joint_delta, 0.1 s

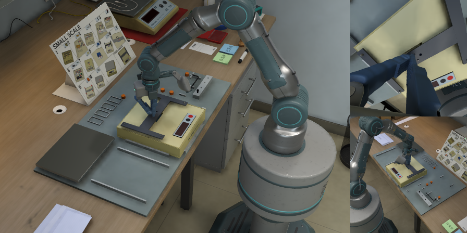R joints -13 27 109 0 44 -119, 526 110 101, 0 0 -100, -74 -67 0, 0. Torso joints 69. Base. Camera -149 1273 1259, 33 -67 -66, -89 -45 1

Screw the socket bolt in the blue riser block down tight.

R507516506506479779500 T499 B500500500
